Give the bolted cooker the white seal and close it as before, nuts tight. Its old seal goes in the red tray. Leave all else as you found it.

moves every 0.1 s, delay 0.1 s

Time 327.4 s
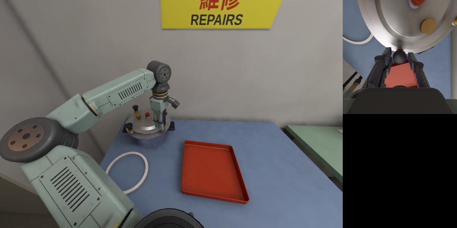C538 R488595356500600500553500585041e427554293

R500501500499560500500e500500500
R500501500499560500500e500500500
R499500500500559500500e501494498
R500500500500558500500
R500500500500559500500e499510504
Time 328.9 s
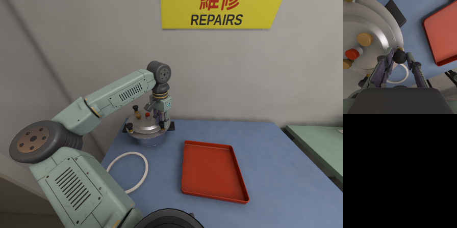C538 R489595356500600500579500439033e427558295

hold
hold
R499500500500488500500
R499500500500468500500
R499500500500452500500
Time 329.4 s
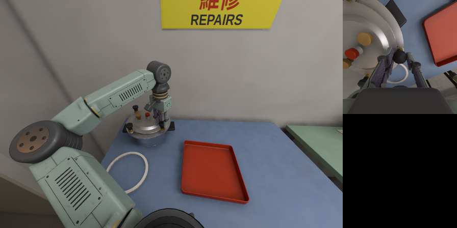C538 R489595356500600500582500443032e427558295

R500500500500446500500
R500500500500445500500
R500500500500445500500e504478491
R500500500500445500500
R500500500500444500500e502489495
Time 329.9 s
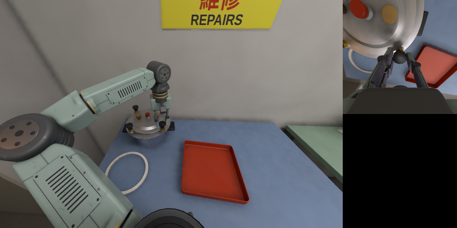C538 R489595356500600500595500530032e428549291

R500500500500445500500e502495499
R500500500500445500500e500502501
R500499500500458500500e499503501
R500497500500478500500
hold
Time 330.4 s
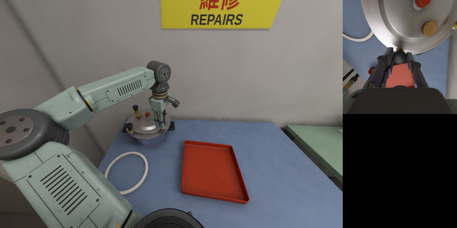C538 R488595356500600500533500594032e428546290

R500496500
R500496500500500500500
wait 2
R500497500500478500500e502496500
R500497500500457500500e501499501
R500497500500447500500e501498500
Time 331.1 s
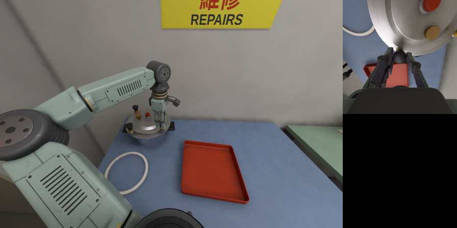C538 R488595356500600500518500598032e428546289

R500498500500445500500e501501502
R500498500500445500500e502498501
R500499500500446500500e501501502
R500499500500445500500e501499501
R500500500500446500500e500502502
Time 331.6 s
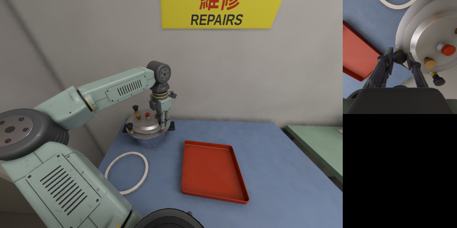C538 R488595356500600500429500570032e428546289

R500501500500445500500
R500501500500449500500e500502501
R500499500500467500500e499506503
R500498500500487500500
R500497500
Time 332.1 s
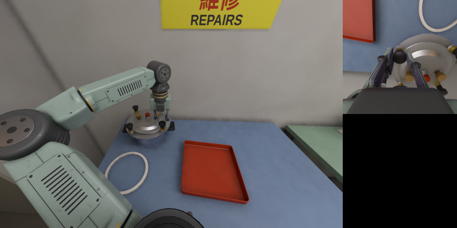C538 R488595356500600500400500493032e428547290

R500498500500500500500
hold
hold
R501490500
R504481501
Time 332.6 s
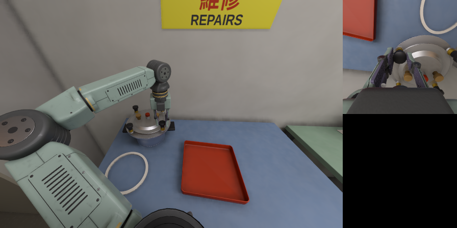C538 R488594356500600500400500490032e428547290

R515478502500501500500
R529482504500502500500
R545488508500503500500
R557494510500503500500e532501539
R565499511e538508545
